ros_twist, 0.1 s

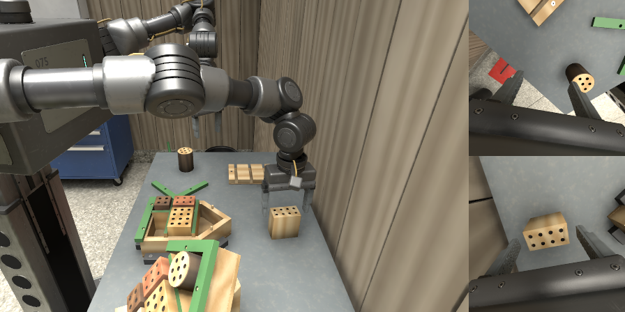R 656 -33 933, 1 0 -100, -96 -27 0, 95. L 391 300 980, 0 0 -100, -72 -70 0, 76. Base. Camera 590 -610 1392, -10 87 -48, 99 12 1

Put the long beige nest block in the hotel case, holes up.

right_twist: {linear: {x: 0.000, y: 0.000, z: -0.003}, angular: {x: 0.08, y: 0.03, z: 0.00}}
right_gripper: {position: 0.055}
left_twist: {linear: {x: 0.000, y: 0.000, z: 0.000}, angular: {x: 0.00, y: 0.00, z: 0.00}}
left_gripper: {position: 0.076}
cmd_vel: {linear: {x: 0.000, y: 0.000}, angular: {z: 0.00}}
